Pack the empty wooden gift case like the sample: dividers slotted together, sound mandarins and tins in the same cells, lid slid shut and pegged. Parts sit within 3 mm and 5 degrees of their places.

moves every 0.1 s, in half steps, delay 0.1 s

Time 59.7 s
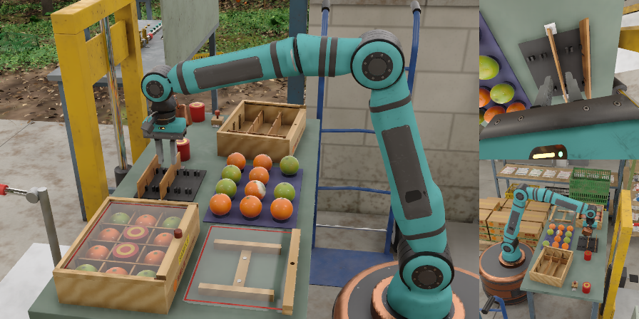C527 R447668584500600500401500516026

hold
R501518502
R501538502
R502554503500502500500
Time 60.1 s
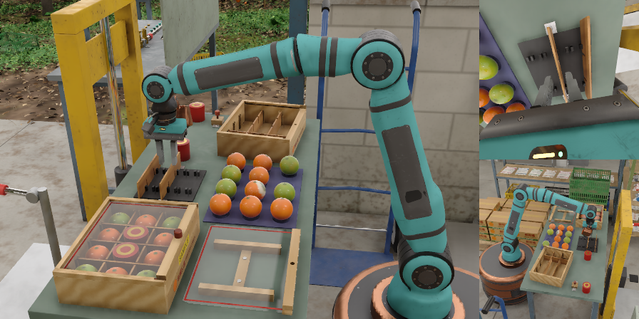C527 R448670584500600500401500516026

R503550500
R503532500
R503512500
hold
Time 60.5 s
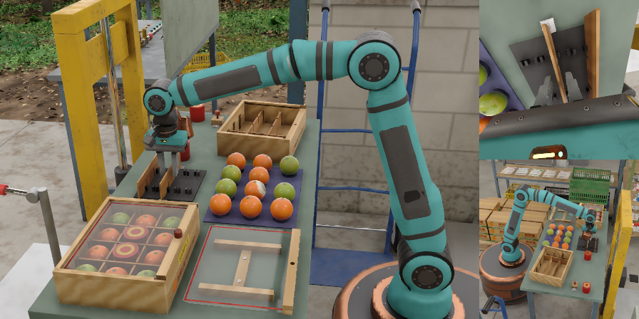C527 R447678585500600500401500516026

R503498500
R502498499500500500474
hold
hold
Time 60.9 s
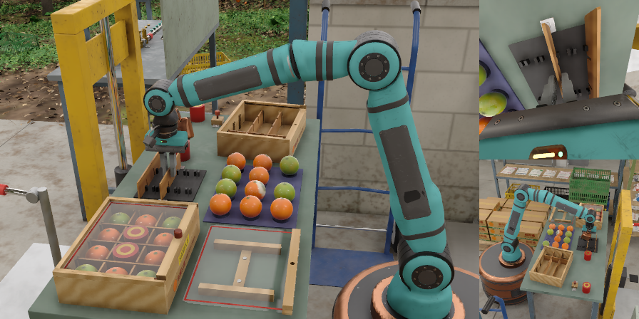C527 R448678585500600500401500516004

hold
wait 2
R503472500
R503442500
R504408502
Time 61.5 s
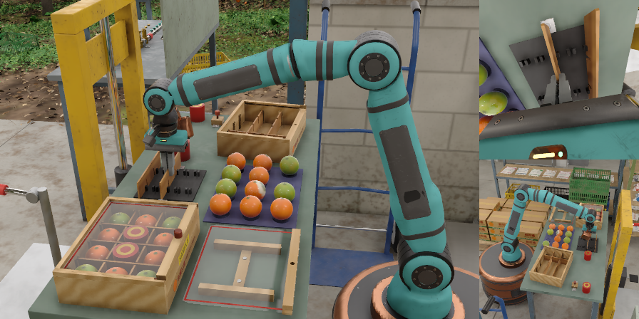C527 R448676585500600500401500516003

R509388506500496500500
R528388527500486500500
R552400551500476500500
R577426578500464500500
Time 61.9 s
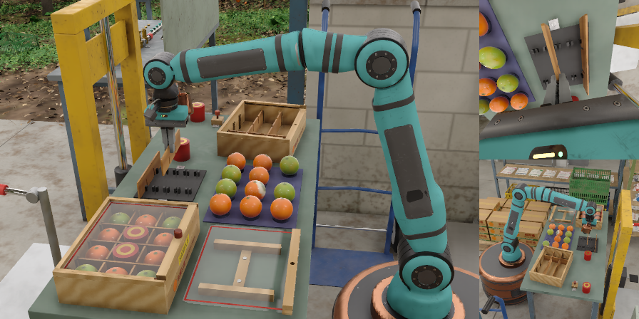C527 R450658587500600500401500511003

R591454594500456500500
R600478602500452500500
R605492606500450500500
R607496607501450502500
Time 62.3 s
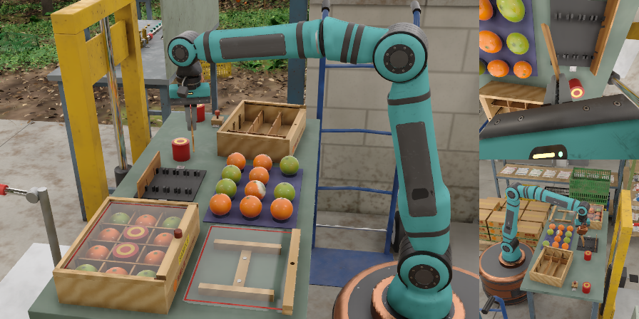C527 R464650602500600500401500488003

R607498607503448500500
R608498606503448500500
R608498606502448499500
R610498608502450499500
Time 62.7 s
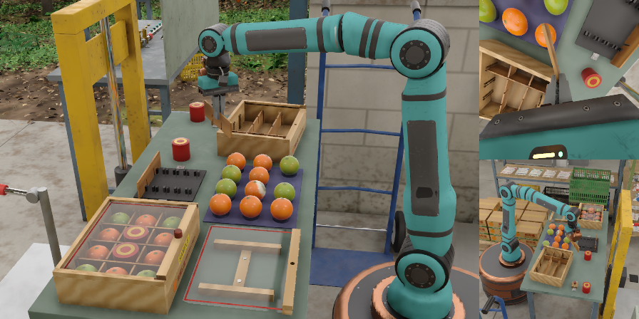C527 R485650623499600500411499454003

R607498607502450499500
R605498606502450499500
R603502603502450499500
R597508597502452499500
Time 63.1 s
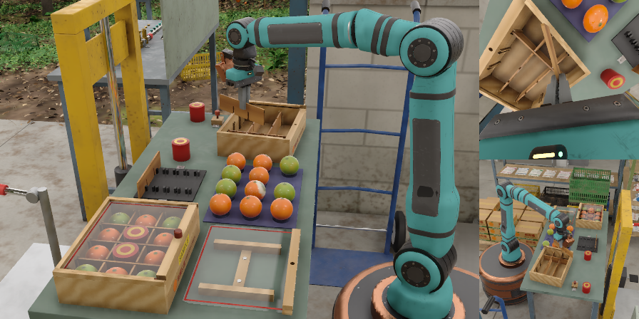C527 R504650643499600499430499429003

R589516588502458499500
R569530568502468499500
R547536545503478500500
R524528522
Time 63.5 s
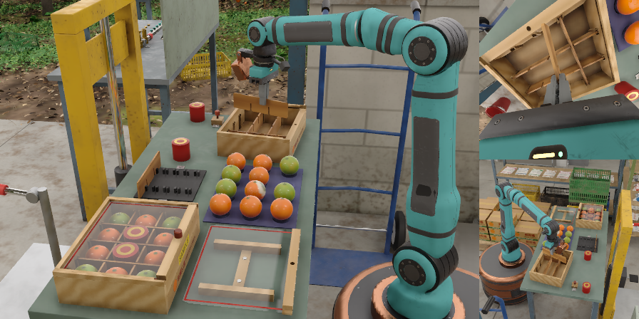C527 R519654657499600499449499414003

hold
R503502500500498500500
hold
hold
